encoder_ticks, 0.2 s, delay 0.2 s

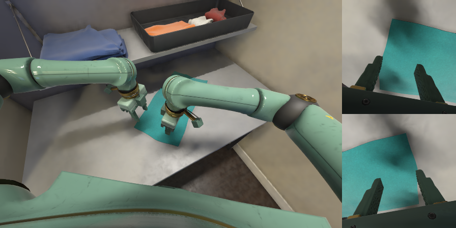R joints 75 10 -86 104 102 -109 53, 375 46 118, 3 11 -99, -96 27 0, 56. L joints 87 49 -95 115 109 -91 -12, 414 185 121, -3 -10 -99, 96 -27 0, 54. Torso joints 340. Base. Head 9 56. Camera 135 11 564, 55 8 -83, 15 -99 0
2906,2158,1072,3233,3212,812,2652,56,3034,2604,965,3361,3293,1009,1916,54,340,0,0,2048,2146,2686

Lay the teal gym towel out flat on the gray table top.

2846,2153,1052,3197,3130,852,2615,56,2966,2593,957,3327,3215,1058,1881,54,340,0,0,2048,2145,2685
